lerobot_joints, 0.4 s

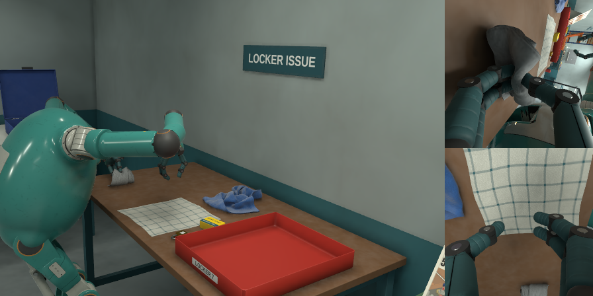R joints 88 85 -50 125 102 -96 -117, 403 -257 956, -1 1 -100, -100 0 1, 40, tips 0 -29 145, 12 28 146, -12 28 147. L joints 57 101 -73 123 -6 35 -119, 351 204 854, 10 -89 -45, 5 -45 89, 5, tips 0 10 144, 12 -12 146, -12 -12 145. Torso joints 417. Base. Camera -387 -1770 1472, 55 81 -23, 83 -56 3
{"right_j1.pos": 87.8, "right_j2.pos": 84.7, "right_j3.pos": -49.5, "right_j4.pos": 125.0, "right_j5.pos": 101.6, "right_j6.pos": -96.0, "right_j7.pos": -116.9, "right_grip.pos": 31, "right_thumb_x.pos": 0.0, "right_thumb_y.pos": -28.6, "right_thumb_z.pos": 145.2, "right_index_x.pos": 11.5, "right_index_y.pos": 28.0, "right_index_z.pos": 146.1, "right_middle_x.pos": -11.5, "right_middle_y.pos": 28.2, "right_middle_z.pos": 146.8, "left_j1.pos": 57.1, "left_j2.pos": 101.1, "left_j3.pos": -72.6, "left_j4.pos": 123.5, "left_j5.pos": -6.3, "left_j6.pos": 34.7, "left_j7.pos": -119.3, "left_grip.pos": 4, "left_thumb_x.pos": 0.0, "left_thumb_y.pos": 9.7, "left_thumb_z.pos": 143.6, "left_index_x.pos": 11.5, "left_index_y.pos": -12.0, "left_index_z.pos": 145.9, "left_middle_x.pos": -11.5, "left_middle_y.pos": -11.8, "left_middle_z.pos": 145.4, "t1.pos": 417.3, "forward.pos": 0.0, "left.pos": 0.0, "turn_left.pos": 0.0}

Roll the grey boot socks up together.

{"right_j1.pos": 87.8, "right_j2.pos": 84.6, "right_j3.pos": -49.5, "right_j4.pos": 125.0, "right_j5.pos": 101.6, "right_j6.pos": -96.0, "right_j7.pos": -116.9, "right_grip.pos": 31, "right_thumb_x.pos": 0.0, "right_thumb_y.pos": -28.7, "right_thumb_z.pos": 145.3, "right_index_x.pos": 11.5, "right_index_y.pos": 28.3, "right_index_z.pos": 146.1, "right_middle_x.pos": -11.5, "right_middle_y.pos": 28.2, "right_middle_z.pos": 146.0, "left_j1.pos": 53.4, "left_j2.pos": 104.7, "left_j3.pos": -73.0, "left_j4.pos": 119.8, "left_j5.pos": -6.0, "left_j6.pos": 38.4, "left_j7.pos": -123.0, "left_grip.pos": 0, "left_thumb_x.pos": 0.0, "left_thumb_y.pos": -1.3, "left_thumb_z.pos": 137.6, "left_index_x.pos": 11.5, "left_index_y.pos": -2.1, "left_index_z.pos": 140.9, "left_middle_x.pos": -11.5, "left_middle_y.pos": -2.8, "left_middle_z.pos": 141.4, "t1.pos": 417.2, "forward.pos": 0.0, "left.pos": 0.0, "turn_left.pos": 0.0}
